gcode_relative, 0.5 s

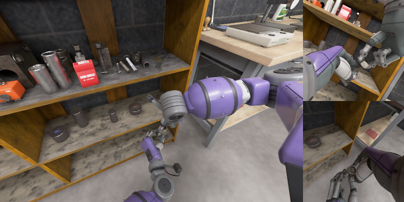R 448 -287 627, 14 30 -94, 21 -94 -27, 17, tips 15 25 124, 15 68 126, 7 45 63, -10 43 56. L 460 -266 585, 48 -81 -33, -86 -37 -34, 13, tips 15 -26 124, 24 -55 126, 8 -54 125, -11 -44 55. Head -36 42. Camera 215 -49 1083, 60 -44 -67, -59 -81 0

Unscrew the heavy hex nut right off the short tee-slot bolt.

T1 G91 G1 X0.4 Y0.5 Z-0.2 A0.0 B0.0 C0.0 S21.9
T1 M100 (thumb) -1.2 -10.3 1.2
T1 M100 (index) -1.2 11.3 2.3
T2 G91 G1 X0.1 Y0.0 Z0.0 A0.0 B0.0 C0.0 S0.2
T2 M100 (thumb) 1.6 -0.3 -0.5
